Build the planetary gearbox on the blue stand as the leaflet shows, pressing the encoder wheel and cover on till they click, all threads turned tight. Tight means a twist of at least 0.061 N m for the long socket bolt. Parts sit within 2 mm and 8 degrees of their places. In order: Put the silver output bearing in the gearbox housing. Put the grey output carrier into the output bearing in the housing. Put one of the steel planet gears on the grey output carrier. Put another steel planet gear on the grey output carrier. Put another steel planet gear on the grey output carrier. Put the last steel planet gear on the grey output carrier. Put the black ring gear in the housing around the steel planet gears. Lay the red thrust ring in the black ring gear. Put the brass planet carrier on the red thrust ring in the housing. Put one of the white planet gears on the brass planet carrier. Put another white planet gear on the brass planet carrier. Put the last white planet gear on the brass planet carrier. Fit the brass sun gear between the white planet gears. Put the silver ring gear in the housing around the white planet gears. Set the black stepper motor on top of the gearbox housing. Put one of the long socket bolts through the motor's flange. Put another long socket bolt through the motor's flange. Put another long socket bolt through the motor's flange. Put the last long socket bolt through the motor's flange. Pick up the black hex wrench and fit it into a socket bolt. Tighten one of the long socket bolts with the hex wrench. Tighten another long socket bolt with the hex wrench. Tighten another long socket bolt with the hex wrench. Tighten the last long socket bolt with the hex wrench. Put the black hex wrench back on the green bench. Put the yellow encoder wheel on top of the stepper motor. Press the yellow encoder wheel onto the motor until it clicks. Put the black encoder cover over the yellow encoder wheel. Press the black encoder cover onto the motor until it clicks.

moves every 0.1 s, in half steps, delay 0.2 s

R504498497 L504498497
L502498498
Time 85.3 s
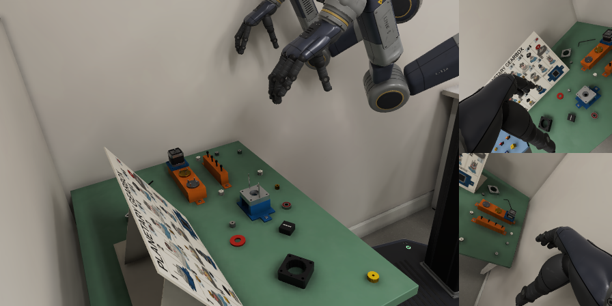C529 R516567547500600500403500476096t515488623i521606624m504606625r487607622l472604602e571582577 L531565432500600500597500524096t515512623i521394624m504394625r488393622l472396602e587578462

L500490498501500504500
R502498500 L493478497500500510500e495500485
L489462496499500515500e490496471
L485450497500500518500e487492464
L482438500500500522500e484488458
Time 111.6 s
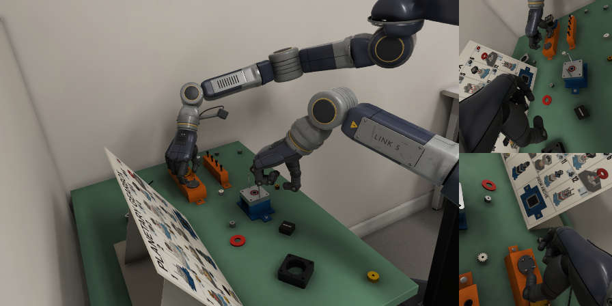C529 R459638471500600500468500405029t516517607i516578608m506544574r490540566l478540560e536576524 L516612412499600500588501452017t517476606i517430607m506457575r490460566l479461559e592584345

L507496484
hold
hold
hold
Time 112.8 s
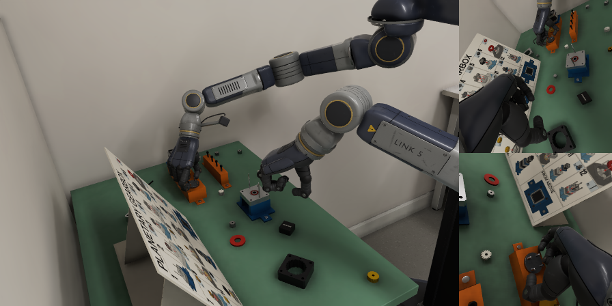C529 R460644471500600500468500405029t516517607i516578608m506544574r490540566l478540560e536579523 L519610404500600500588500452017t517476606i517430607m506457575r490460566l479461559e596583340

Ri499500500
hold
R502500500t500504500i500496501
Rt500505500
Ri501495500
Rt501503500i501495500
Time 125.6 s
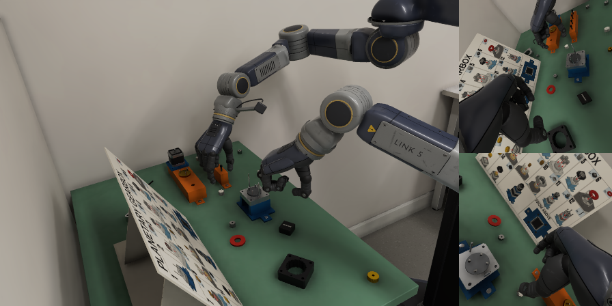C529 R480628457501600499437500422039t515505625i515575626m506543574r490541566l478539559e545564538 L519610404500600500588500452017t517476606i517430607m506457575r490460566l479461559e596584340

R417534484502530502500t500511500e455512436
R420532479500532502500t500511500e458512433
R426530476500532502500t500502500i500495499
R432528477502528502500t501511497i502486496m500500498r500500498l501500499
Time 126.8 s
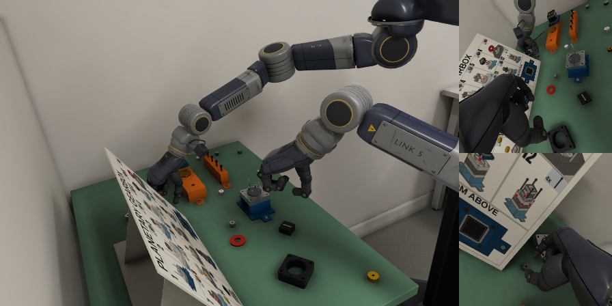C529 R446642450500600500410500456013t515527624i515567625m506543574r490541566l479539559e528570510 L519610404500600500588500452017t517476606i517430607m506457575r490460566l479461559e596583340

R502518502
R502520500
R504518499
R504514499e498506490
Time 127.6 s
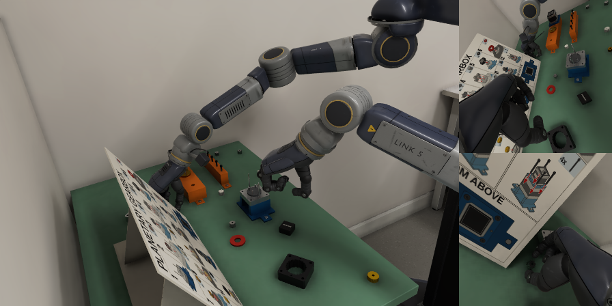C529 R446649450500600500410500456013t515526624i515567625m506543574r490541566l479539560e528573508 L519610404500600500588500452017t517476606i517430607m506457575r490460566l479461559e596583340

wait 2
Rt500505500i500495500
hold
Rt500505500i500495500
Rt500504500i500494500
Rt500503500i500495500
Rt500504500i501494500
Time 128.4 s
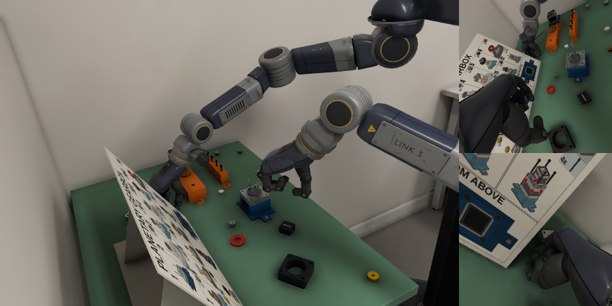C529 R446649450500600500410500456007t515531624i515562626m506543574r490541566l479539560e528573508 L519610404500600500588500452017t517476606i517430607m506457575r490460566l479461559e596583340

Rt501500500i500498499
Rt501504499i501494498m500500499r500500498l500500499
Rm500500497r500500497l500500497
Rt500506499
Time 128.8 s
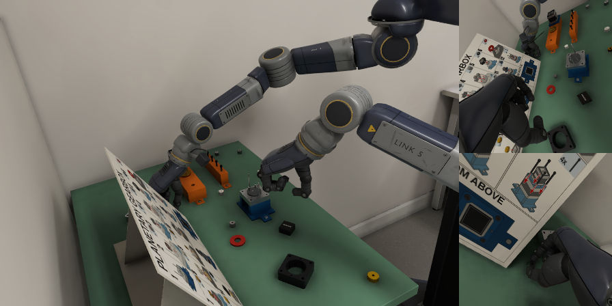C529 R446649450500600500410500456003t515533625i516558626m506543574r490541566l479539560e528573508 L519610404500600500588500452017t517476606i517430607m506457575r490460566l479461559e596583340

Rt500506498m500500497r500500497l501500497
Rm500500497r500500497l501501498
Rm500500497
R504492499
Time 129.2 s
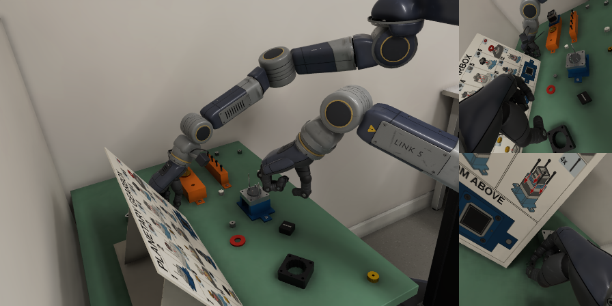C529 R446649450500600500410500456002t515533624i516557625m506544571r490540563l479539556e528573508 L519610404500600500588500452017t517476606i517430607m506457575r490460566l479461559e596583340

R504482501t501505499m500500498r499501498l500500499
R511474506500496500500
R522470510500490500500
R542468514500482500500
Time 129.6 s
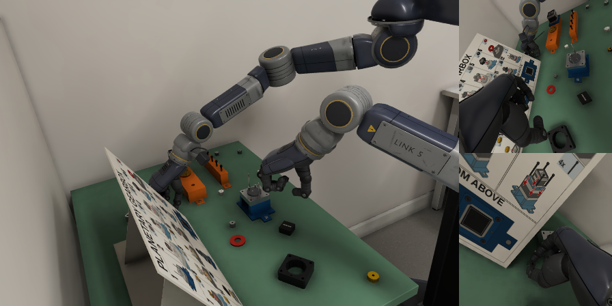C529 R446647450500600500410500456002t515534624i516557626m507544568r490541561l479540555e528572509 L519610404500600500588500452017t517476606i517430607m506457575r490460566l479461559e596583340

R563466522500472500500e529484566
R580460521500466500500e537482572
R589456515500464500500e537484566
R594456502500466500500e536482556
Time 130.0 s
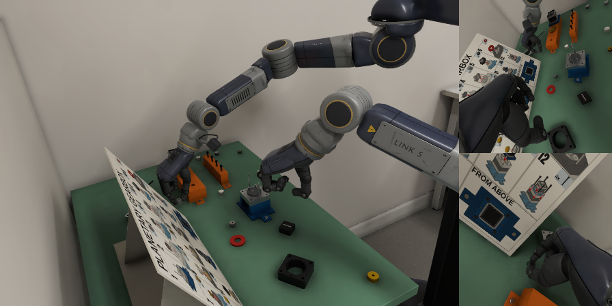C529 R454641454500600500417500444002t515533624i516557625m507544567r490541560l479540554e532569520 L519610404500600500588500452017t517476606i517430607m506457575r490460566l479461559e596583340

R598458489500466498500e531482545
R596464479500466498500
R588470479500468498500
R584474479500466498500
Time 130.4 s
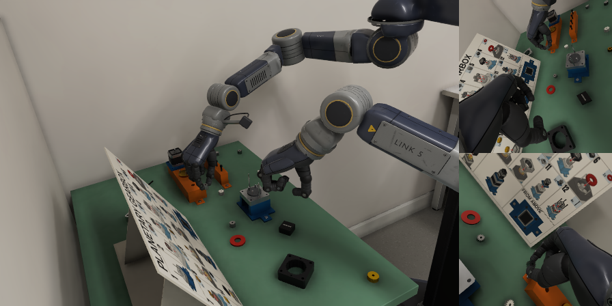C529 R474632455499600500434500425002t515534624i516557625m507544567r490541560l479540554e540564533 L519610404500600500588500452017t517476606i517430607m506457575r490460566l479461559e596584340

R585476477500464498500e515500515
R581482478500466498500e510496510
R568488483500472500500
R547500489500482500500
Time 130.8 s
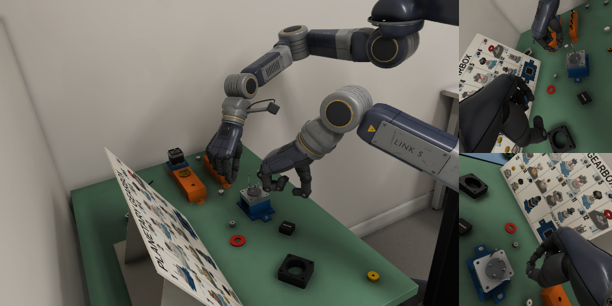C529 R492626450500600500455500411002t515534624i516557625m507544567r490541560l479540554e545564538 L519610404500600500588500452017t517476606i517430607m506457575r490460566l479461559e596583340

R525514493
R511522496500498498500
R504524499
R502518500
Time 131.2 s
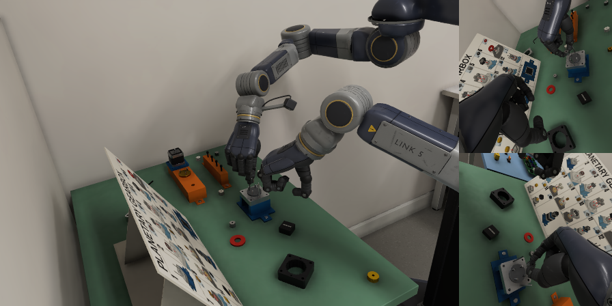C529 R502626448499600500468500405002t515534624i516557625m507544567r490541560l479540554e547564540 L519610404500600500588500452017t517476606i517430607m506457575r490460566l479461559e596583340

hold
hold
hold
R502502498500500502500
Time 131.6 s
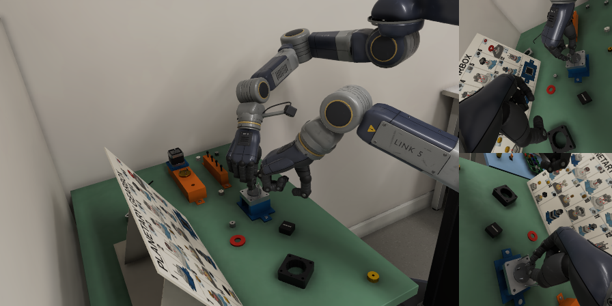C529 R503630448500600500468500405002t515534624i516557625m507544567r490541560l479540554e547567540 L519610404500600500588500452017t517476606i517430607m506457575r490460566l479461559e596583340

R502508498
R502506498500500502500
R502502500
R504500499
R504500499
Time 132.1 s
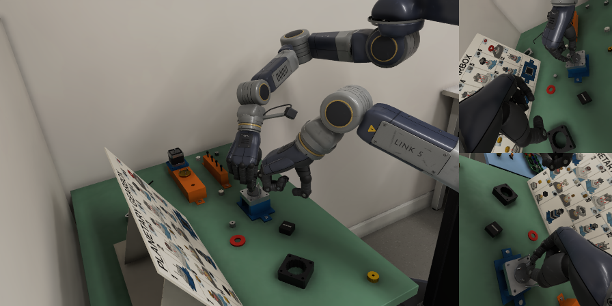C529 R502632447499600500468500405002t515534624i516557625m507544567r490541560l479540554e547568539 L519610404500600500588500452017t517476606i517430607m506457575r490460566l479461559e596583340

R504500499
R502502500
hold
hold
R502500500
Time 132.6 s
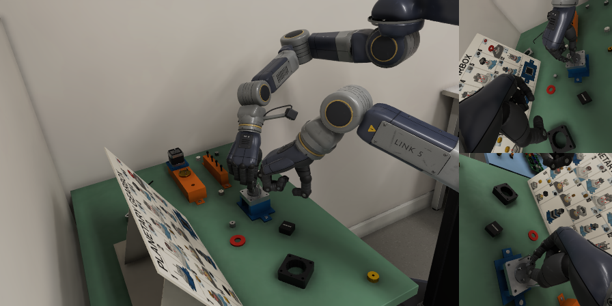C529 R503632447499600500468500405002t515534624i516557625m507544567r490541560l479540554e547568539 L519610404500600500588500452017t517476606i517430607m506457575r490460566l479461559e596583340

hold
hold
hold
R502504500
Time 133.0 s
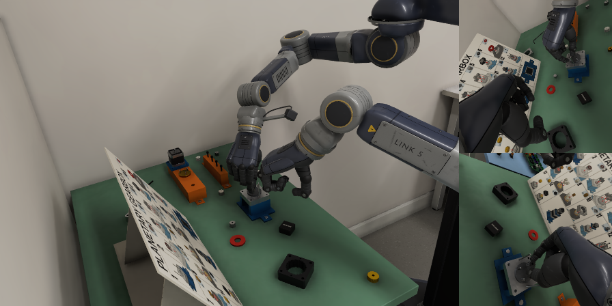C529 R502633447499600500468500405002t515534624i516557625m507544567r490541560l479540554e547568539 L519610404500600500588500452017t517476606i517430607m506457575r490460566l479461559e596583340

R502508500
R504506499
hold
hold
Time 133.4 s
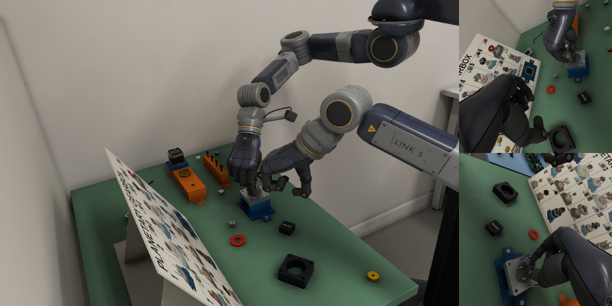C529 R502634447499600500468500405002t515534624i516557626m507544567r490541560l479540554e547569539 L519610404500600500588500452017t517476606i517430607m506457575r490460566l479461559e596583340

hold
Rt501503499i500498499
Rt501500500i500499500
Rt500498500i500501500
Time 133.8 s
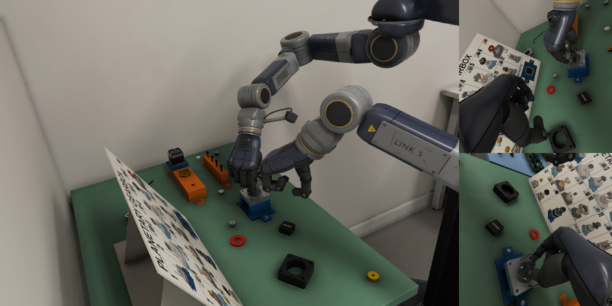C529 R503634447499600500468500405002t515534624i516557626m507544567r490541560l479540554e547569539 L519610404500600500588500452017t517476606i517430607m506457575r490460566l479461559e596583340

Rt500497500i500503500
Rt500496500i500504500
hold
Rt500499500i499504500m500500502r500500502l500500502
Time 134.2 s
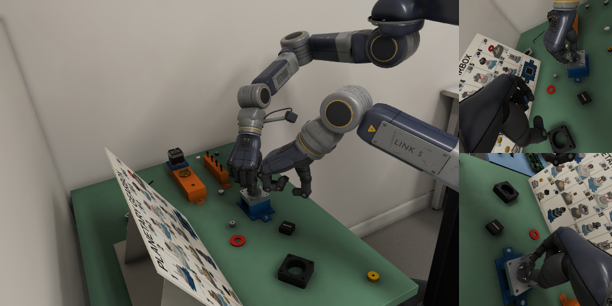C529 R503634447499600500468500405005t515531624i516559626m507544567r490541560l479540554e547569539 L519610404500600500588500452017t517476606i517430607m506457575r490460566l479461559e596583340

Rt500501500m500500505r500501503
Rm500500505r500500503
Rm500499503r500500502l500500502
Rm500500502r500500502
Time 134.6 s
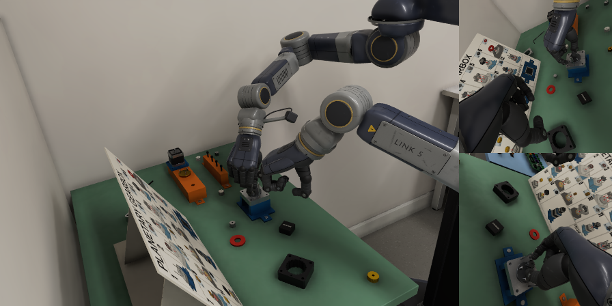C529 R503634447499600500468500405009t515529624i515563626m507544570r490541561l478540556e547569539 L519610404500600500588500452017t517476606i517430607m506457575r490460566l479461559e596583340

Rr500500502l500500502
hold
Rm499500501 Lt500501501i499498502
Rr500499501 Lt501506509i498491511
Rm500500501l501499501 Lt502519517i498478517
Rr500499501 Lt499529515i499472513
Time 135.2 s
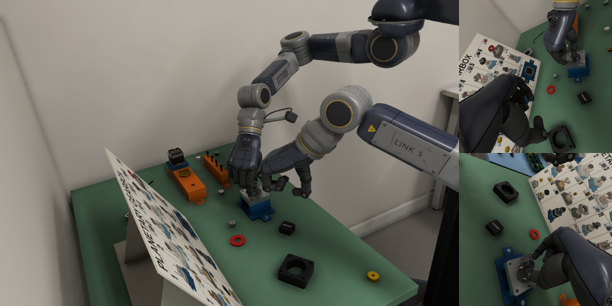C529 R503634447499600500468500405009t515530624i515564626m506543574r490541565l478540558e547569539 L519610404500600500588500452017t517476606i517430608m506457575r490460566l479461559e596583340

Lt500528507i501479505
Lt498518500
Lt498508499i500495499
hold
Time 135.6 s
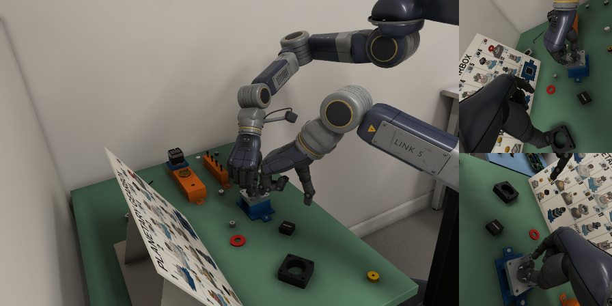C529 R503634447499600500468500405009t515530624i515564626m507543574r490540566l479539559e547569539 L519610404500600500588500452061t517504624i515400625m506457575r490460566l479461559e596583340

hold
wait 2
R502488500 L494508509t500492501i500508501
R502476500e496482499 L482522520t500489501i500512501
R502470500 L466538535500502500500t500486501i500512501
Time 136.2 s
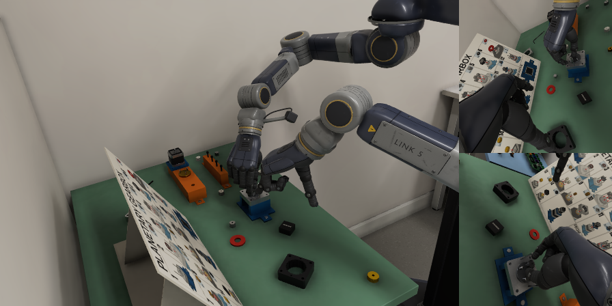C529 R503634447499600500468500405009t515530624i515564626m507543574r490540566l479539559e547569539 L519610404500600500588500452071t515512623i515396624m506457575r490460566l479461559e596583340

R502468500 L452552548500504500500t500487500
R502468502 L444562558500506500500t500487500i500508499
R499468504 L441564561500506500500t500487500i500509499e458508565
R493472516500498500500 L441564561500506502500t500488500i500510500e459504569
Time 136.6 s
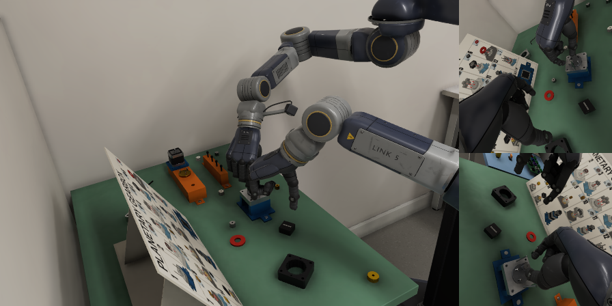C529 R503628447499600500468500405009t515530624i515564626m507543574r490540566l479539559e547565540 L511618411500600500587500451049t515497624i515410626m506457575r490460566l479461559e590585347

R483472530500496500500 L441564561t500490500i500512500e462504577
R470474553500494500500 L442562558500504502500t500491500i500512500e466502584
R457474574500492500500 L449554551500506502500t500492500i500508500
R451474583500490500500e514504511 L463540538t500494499i501508499m500500499r500500499l500500499
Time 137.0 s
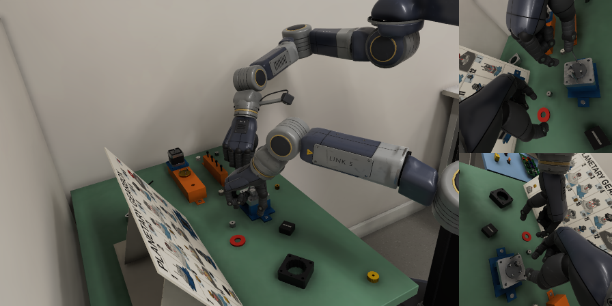C529 R500622451499600500470500405009t515530624i515564626m507543574r490540566l479539559e548564541 L498632424501600500585499447027t515482624i515422626m506457575r490460566l479461559e581586363

R448472586500490500500e505502503 L476524525t500499500i500503500r500500501l501500500
R448470586502490500500e498498498 L490510510t500496499i500506499r500501500
R450472585502490500500e491494494 Lt501484496i502516496m500500498r500500498l500500498
R451472581500490500500e488494490 Lt500497499i500503499m500500501r500500499l499500500
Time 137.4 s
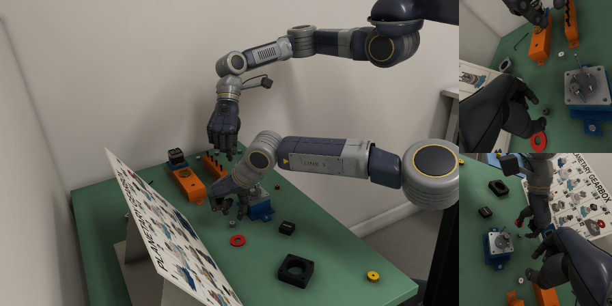C529 R489617469499600500476499403009t515530624i515564626m507543574r490540566l479539559e552565544 L489642433501600500583499445015t515474624i516433625m506457574r490460566l479461559e576586378

R455474574500490500500e478492484 Lt500504501i499494501r500500501l500500501
R468482555
R482488534502496500500
R493492514
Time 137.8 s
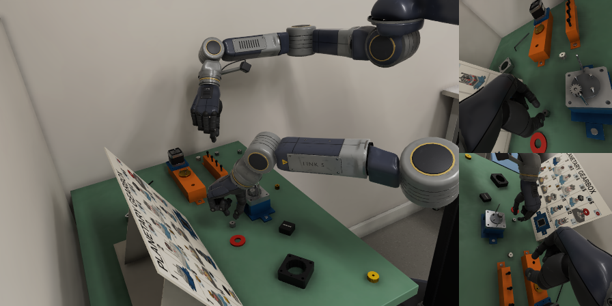C529 R478611486499600499484499401009t515530624i515564626m507543574r490540566l479539559e550563543 L488642433500600500584500445007t515469623i516438624m506457574r490460565l478461559e576586378

hold
hold
hold
L502506502
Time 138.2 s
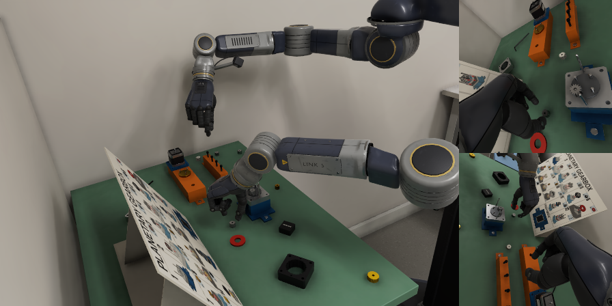C529 R475610491500600500486500401009t515530624i515564626m507543574r490540566l479539559e548563542 L488642433500600500584500445014t515473624i515433625m506457575r490460566l479461560e576586378

L502516502
L504520501500502500500
L504520499
L504518497
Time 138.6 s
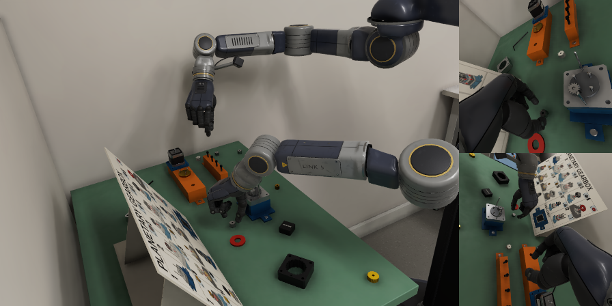C529 R475610491500600500485500401009t515530624i515564626m507543574r490540566l479539559e548563542 L488645434500600500583500445014t515474624i515433625m506457575r490460566l479461560e576587379

L504514499
L504506499
hold
hold
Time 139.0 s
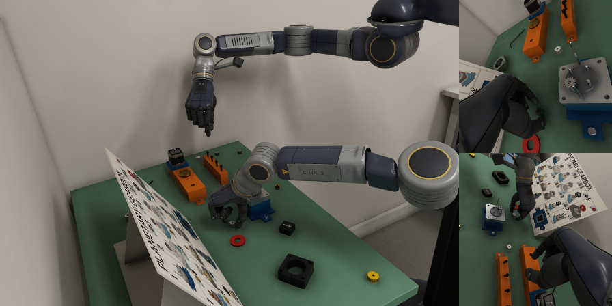C529 R475610491500600500485500401009t515530624i515564626m507543574r490540566l479539559e548563542 L488649434501600500583500444014t515474624i515433625m506457575r490460566l479461560e577589380

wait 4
Lt500496500i500504500
hold
Lt500496500i500504500
Lt499497500i500504500
Lt499497500i500504500
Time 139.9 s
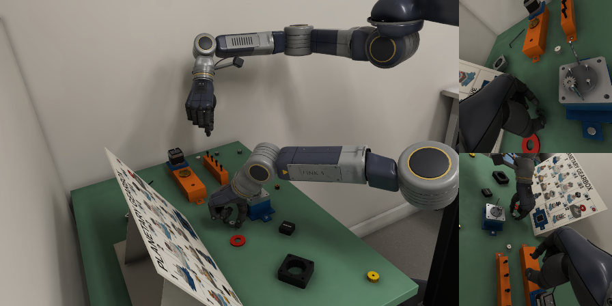C529 R475610491500600500485500401009t515530624i515564626m507543574r490540566l479539559e548563542 L488649434500600500583500444010t515471624i515435625m506457575r490460566l479461560e577589380

Lt500497500i501504500
Lt500497500i500504500
Lt500496500i500504500
Lt500501500i500501500
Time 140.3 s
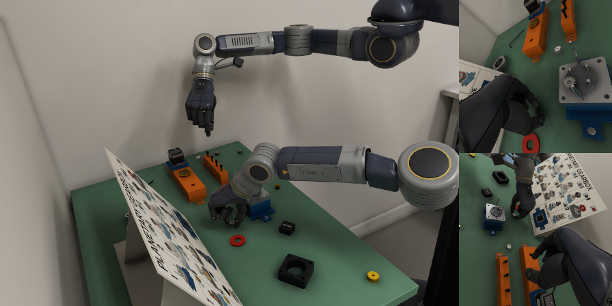C529 R475610491500600500485500401009t515530624i515564626m507543574r490540566l479539559e548563542 L488649434500600500583500444004t515467624i516440625m506457575r490460566l479461560e577589380

Lt501496499i501504499m500500498r500500498l500500499
L504498499i501504498m500500497r500500497l500500497
Lt501494499i501505499m500500497r500500497
Lm500500497r500500497l501500497
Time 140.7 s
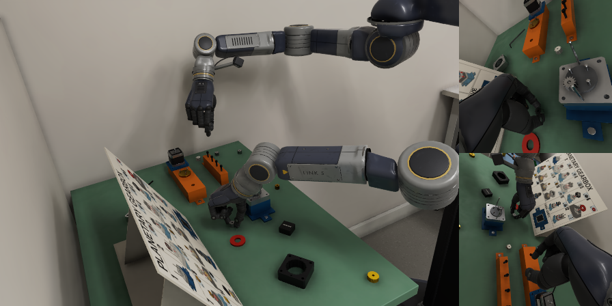C529 R475610491500600500485500401009t515530624i515564626m507543574r490540566l479539559e548563542 L488649434500600500583500444003t515467624i516441626m506457574r490460566l479461560e577589380

Lt500495499m500500497r500500497
Li500505498m500500497r500499498l500499498
L504492499
L506484501
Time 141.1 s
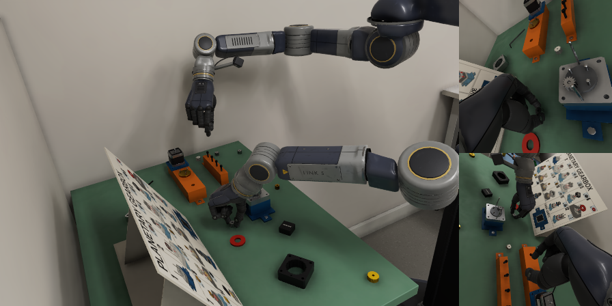C529 R475610491500600500485500401009t515530624i515564626m507543574r490540566l479539559e548563542 L488648434500600500583500444001t515466624i516442626m506456570r490460562l479461556e577589380

L509468504500496502500m500500499r499499499
L514454507500492502500
L521436514500488500500e494474481
L529418523500484498500
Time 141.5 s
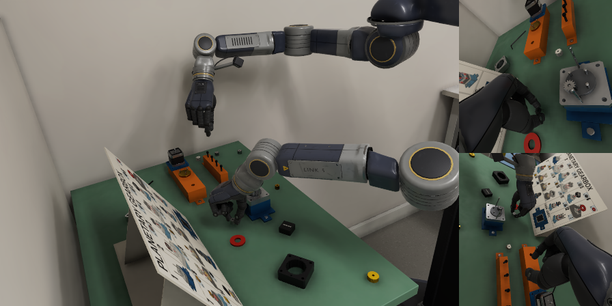C529 R475610491500600500485500401009t515530624i515564626m507543574r490540566l479539559e548563542 L489645434500600500584500445002t515466624i516442625m507456568r490459561l479460555e577588378

L536408530500482500500
L546412538500482500500
L556434546500482498500
L563468553500484498500e494486509
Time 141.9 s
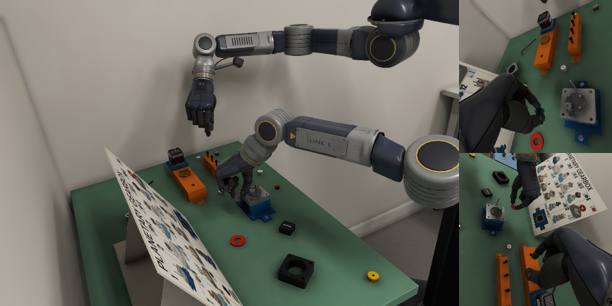C529 R475610491500600500485500401009t515530624i515564626m507543574r490540566l479539559e548562542 L494629439500600500589500455002t515466624i516442625m507456568r490459560l478460555e576582374

L556502546500488500500e496500513
L531524524500492500500e500508510
L511532506502494498500e504514507
L504530499
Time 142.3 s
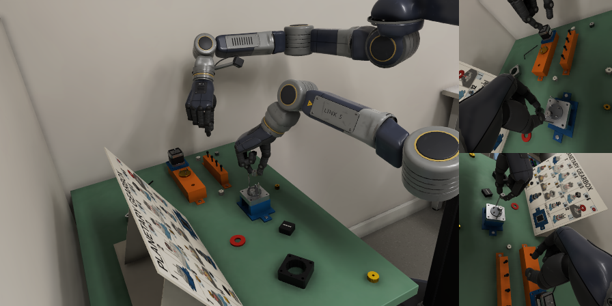C529 R475610491500600500485500401009t515530624i515564626m507543574r490540566l479539559e548562542 L506621449500600500594500466002t515466624i516442625m507456568r490459560l478460555e575580374

L502524500500500500500
L504522499
L504516499
hold
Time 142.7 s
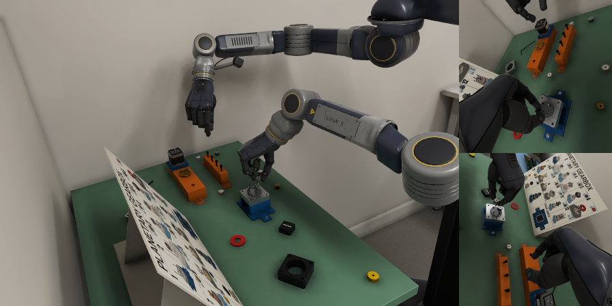C529 R475610491500600500485500401009t515530624i515564626m507543574r490540566l479539559e548562542 L507628450501600500595500468002t515466624i516442625m507456568r490459560l478460555e576582375

hold
hold
L502504500
L502508498500500498500
L502508498
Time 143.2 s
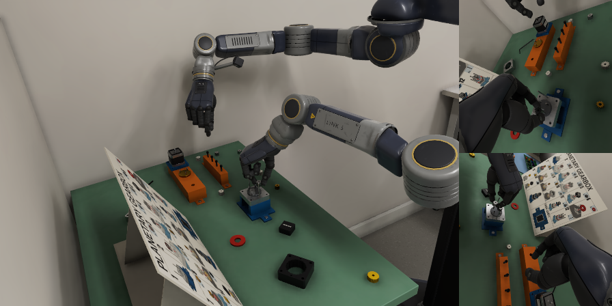C529 R475610491500600500485500401009t515530624i515564626m507543574r490540566l479539559e548562542 L507630450500600500595500468002t515466624i516442625m507456568r490459560l478460555e576584375

hold
L504500499
L504500499
hold
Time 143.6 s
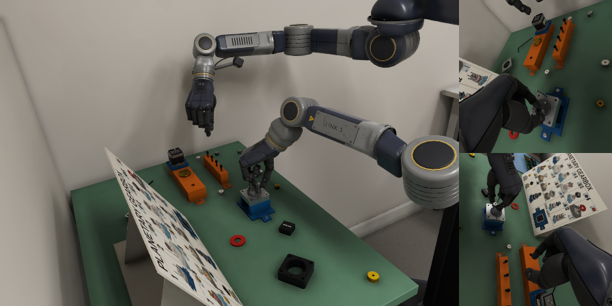C529 R475610491500600500485500401009t515530624i515564626m507543574r490540566l479539559e548562542 L507631450501600500595499468002t515466624i516442625m507456568r490459560l478460555e576584376

L502502500
hold
hold
L502500498
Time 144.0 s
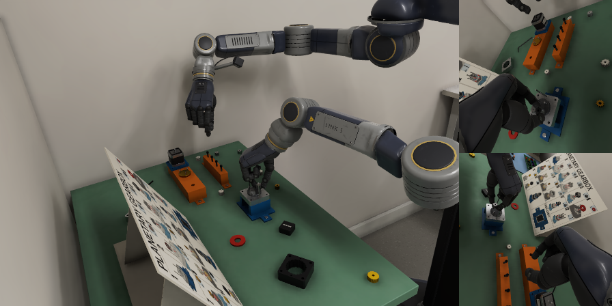C529 R475610491500600500485500401009t515530624i515564626m507543574r490540566l479539559e548562542 L507632450502600500595499468002t515466624i516442625m507456568r490459560l478460555e576584376

hold
L504500499
hold
Lt499495498
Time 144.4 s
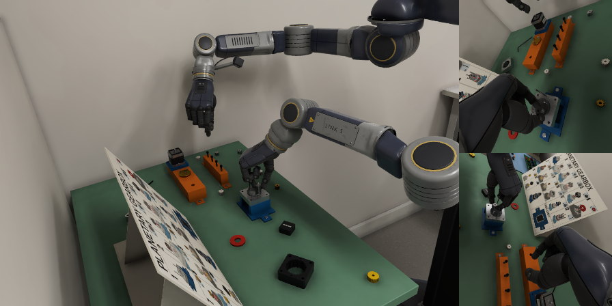C529 R475610491500600500485500401009t515530624i515564626m507543574r490540566l479539559e548562542 L507632450501600500595499468002t515466624i516442625m507456568r490459560l478460555e576585376

hold
hold
L502502500
L502506500
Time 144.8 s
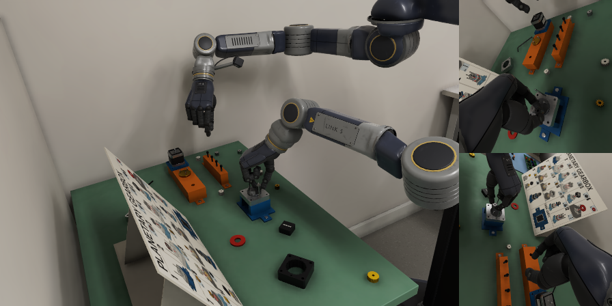C529 R475610491500600500485500401009t515530624i515564626m507543574r490540566l479539559e548562542 L507633450501600500595499468001t514466624i516442625m507456568r490459560l478460555e576585376

L502506500
hold
hold
hold
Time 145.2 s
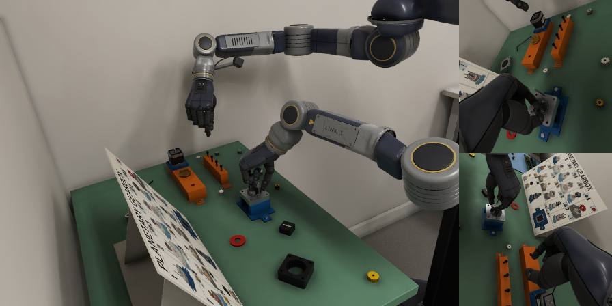C529 R475610491500600500485500401009t515530624i515564626m507543574r490540566l479539559e548562542 L507634450502600500595498468002t514466624i516442625m507456568r490459560l478460555e576585376

Lt500497499i500502499
Lt501500500i500501500
Lt500502500i500498500
Lt500503500i500497500
Lt500503500i500497500
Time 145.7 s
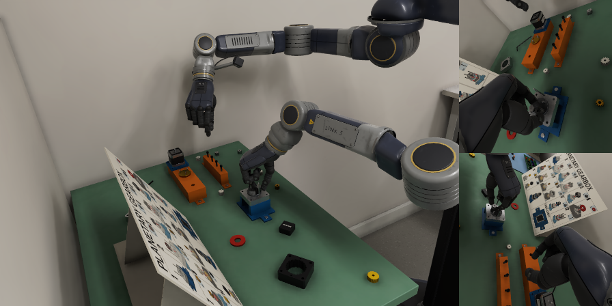C529 R475610491500600500485500401009t515530624i515564626m507543574r490540566l479539559e548562542 L507634450502600500595499468002t514466624i516442625m507456568r490459560l478460555e576585376

Li499497500m500500501r500500501l500500501
Li499497500m500500502r500501503l500501502
Lr500502503l501501503
Lt501500500m500500502r500501503l501501503
